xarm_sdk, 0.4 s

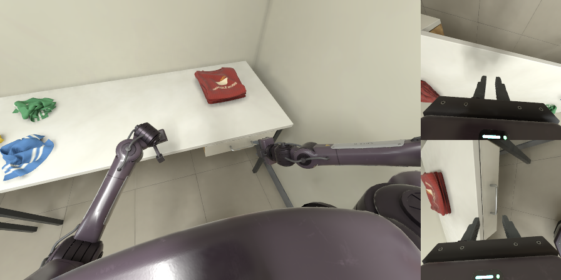R 459 -349 876, 65 3 -76, -76 -9 -65, 51. L 585 118 930, 50 8 -86, -16 99 0, 20. Base. Head -15 55. Camera 124 -21 1531, 55 -15 -82, -26 -97 0
right.set_servo_cartesian([459.1, -349.4, 875.9, -139.6, -1.9, -85.0])
right.set_gripper_position(394)
left.set_servo_cartesian([584.9, 118.1, 930.1, 179.9, 30.2, -170.6])
left.set_gripper_position(155)
base.move(0.0, 0.0, 0.0)
head.move(-15.1, 54.9)

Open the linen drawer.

right.set_servo_cartesian([441.9, -354.6, 827.8, -124.7, -0.1, -90.2])
right.set_gripper_position(363)
left.set_servo_cartesian([585.2, 118.0, 930.0, 179.8, 30.1, -170.5])
base.move(0.2, -0.1, 0.0)
head.move(-15.1, 54.8)
